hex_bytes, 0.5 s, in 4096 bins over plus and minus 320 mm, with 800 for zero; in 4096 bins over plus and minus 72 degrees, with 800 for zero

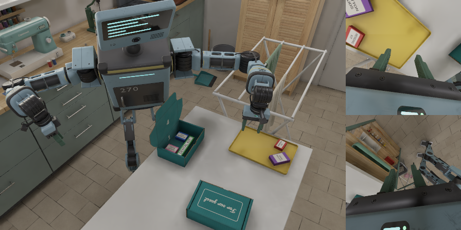R -526 848 827, 24 97 4, -48 8 88, 38. L 335 889 910, -7 100 3, -98 -7 20, 60. Base. Camera 998, -2 66 76, 100 4 0

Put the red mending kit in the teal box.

800800800800800800A7C7BB4D887A85480BA9A73C800800800
